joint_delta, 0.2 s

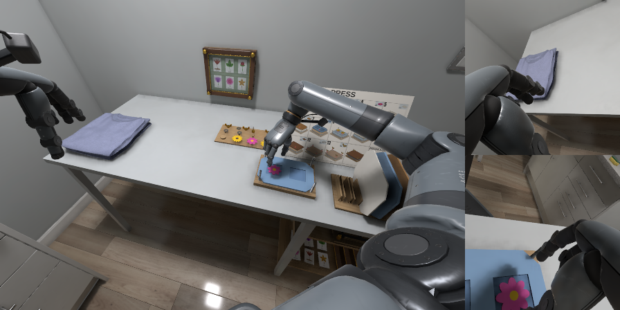R joints 38 80 -34 92 122 -89 -83, 504 -356 96, 0 -1 -100, -22 97 -1, 42, tips 17 7 124, 27 86 125, 6 44 74, -13 40 66. L joints 67 74 -29 132 78 -101 68, 497 162 355, 0 0 -100, -100 0 0, 96, tips 17 13 122, 29 -106 123, 6 -107 125, -18 -107 121. Torso joints 592. Base. Head -22 43. Camera 127 -31 552, 67 -27 -69, -37 -93 0

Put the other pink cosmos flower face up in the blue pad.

R507496502486494524545499t500500500i500500500m500500500r500500500
